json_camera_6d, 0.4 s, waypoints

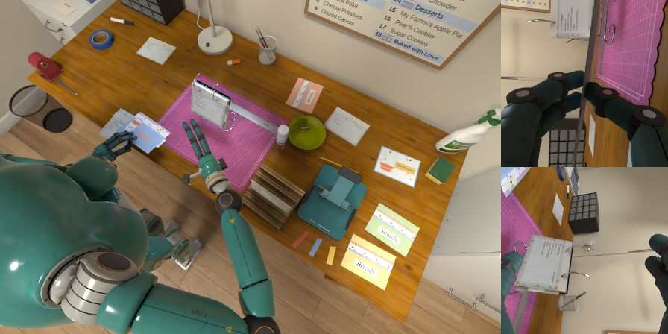R -170 -81 741, -48 -75 44, 1 -51 -86, 120, tips 0 -69 145, 12 68 147, -12 68 146. L -455 -112 939, 75 -58 31, -3 44 90, 0, tips 0 7 145, 12 -5 147, -12 -7 146. Base. Camera 948, -1 -35 -94
{"right": {"position": [-0.170, -0.081, 0.741], "rotation": [-0.875, 0.410, -0.258, 0.013, -0.513, -0.859], "gripper": 0.120, "thumb": [0.000, -0.069, 0.145], "index": [0.012, 0.068, 0.147], "middle": [-0.012, 0.068, 0.146]}, "left": {"position": [-0.455, -0.112, 0.939], "rotation": [0.656, 0.688, -0.312, -0.030, 0.437, 0.899], "gripper": 0.000, "thumb": [0.000, 0.007, 0.145], "index": [0.012, -0.005, 0.147], "middle": [-0.012, -0.007, 0.146]}, "base": [0.000, 0.000, 0.000]}

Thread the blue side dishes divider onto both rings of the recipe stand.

{"right": {"position": [-0.169, -0.081, 0.741], "rotation": [-0.876, 0.409, -0.257, 0.011, -0.514, -0.858], "gripper": 0.120, "thumb": [0.000, -0.070, 0.145], "index": [0.012, 0.068, 0.146], "middle": [-0.012, 0.068, 0.147]}, "left": {"position": [-0.419, -0.226, 0.901], "rotation": [0.696, 0.631, -0.343, -0.030, 0.503, 0.864], "gripper": 0.000, "thumb": [0.000, -0.008, 0.137], "index": [0.012, 0.007, 0.140], "middle": [-0.012, 0.003, 0.141]}, "base": [0.000, 0.000, 0.000]}
